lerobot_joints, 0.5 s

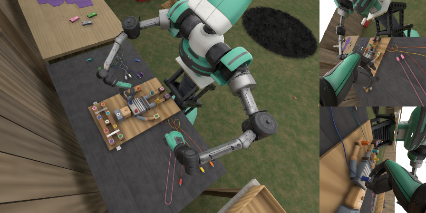R joints 80 30 -94 64 -42 86 14, 475 -45 76, 7 71 -70, -100 9 -1, 8, tips 23 30 124, 21 62 126, 5 45 116, -9 33 67, -20 34 60. L joints 99 69 -90 82 130 -94 -110, 461 336 222, 17 -11 -98, 52 86 0, 9, tips 21 -30 124, 21 -63 125, 5 -44 116, -9 -33 67, -20 -34 60. Torso joints 280. Base. Camera 671 409 928, -34 -33 -88, -83 55 12
{"right_j1.pos": 79.8, "right_j2.pos": 30.2, "right_j3.pos": -93.6, "right_j4.pos": 64.5, "right_j5.pos": -41.7, "right_j6.pos": 85.6, "right_j7.pos": 14.4, "right_grip.pos": 9, "right_thumb_x.pos": 23.1, "right_thumb_y.pos": 30.3, "right_thumb_z.pos": 124.3, "right_index_x.pos": 21.0, "right_index_y.pos": 61.8, "right_index_z.pos": 125.5, "right_middle_x.pos": 4.7, "right_middle_y.pos": 45.2, "right_middle_z.pos": 116.2, "right_ring_x.pos": -9.1, "right_ring_y.pos": 32.6, "right_ring_z.pos": 66.8, "right_little_x.pos": -19.7, "right_little_y.pos": 34.0, "right_little_z.pos": 60.2, "left_j1.pos": 98.6, "left_j2.pos": 69.0, "left_j3.pos": -90.2, "left_j4.pos": 81.8, "left_j5.pos": 129.6, "left_j6.pos": -94.5, "left_j7.pos": -109.5, "left_grip.pos": 9, "left_thumb_x.pos": 21.5, "left_thumb_y.pos": -30.0, "left_thumb_z.pos": 124.5, "left_index_x.pos": 21.0, "left_index_y.pos": -63.4, "left_index_z.pos": 125.0, "left_middle_x.pos": 4.5, "left_middle_y.pos": -44.3, "left_middle_z.pos": 115.9, "left_ring_x.pos": -8.9, "left_ring_y.pos": -32.9, "left_ring_z.pos": 66.8, "left_little_x.pos": -19.7, "left_little_y.pos": -34.5, "left_little_z.pos": 60.2, "t1.pos": 280.4, "forward.pos": 0.0, "left.pos": 0.0, "turn_left.pos": 0.0}

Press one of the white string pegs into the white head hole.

{"right_j1.pos": 85.8, "right_j2.pos": 36.8, "right_j3.pos": -93.3, "right_j4.pos": 71.6, "right_j5.pos": -39.0, "right_j6.pos": 88.6, "right_j7.pos": 18.3, "right_grip.pos": 9, "right_thumb_x.pos": 22.9, "right_thumb_y.pos": 30.1, "right_thumb_z.pos": 124.3, "right_index_x.pos": 20.9, "right_index_y.pos": 62.8, "right_index_z.pos": 125.6, "right_middle_x.pos": 4.6, "right_middle_y.pos": 44.5, "right_middle_z.pos": 115.7, "right_ring_x.pos": -9.4, "right_ring_y.pos": 32.5, "right_ring_z.pos": 66.8, "right_little_x.pos": -19.1, "right_little_y.pos": 34.2, "right_little_z.pos": 60.2, "left_j1.pos": 98.4, "left_j2.pos": 68.9, "left_j3.pos": -90.3, "left_j4.pos": 81.6, "left_j5.pos": 129.6, "left_j6.pos": -94.4, "left_j7.pos": -109.7, "left_grip.pos": 10, "left_thumb_x.pos": 21.8, "left_thumb_y.pos": -29.6, "left_thumb_z.pos": 124.4, "left_index_x.pos": 21.0, "left_index_y.pos": -63.5, "left_index_z.pos": 125.0, "left_middle_x.pos": 4.5, "left_middle_y.pos": -44.4, "left_middle_z.pos": 115.9, "left_ring_x.pos": -8.8, "left_ring_y.pos": -32.9, "left_ring_z.pos": 67.5, "left_little_x.pos": -19.1, "left_little_y.pos": -34.5, "left_little_z.pos": 60.2, "t1.pos": 281.4, "forward.pos": 0.0, "left.pos": -0.1, "turn_left.pos": 0.0}
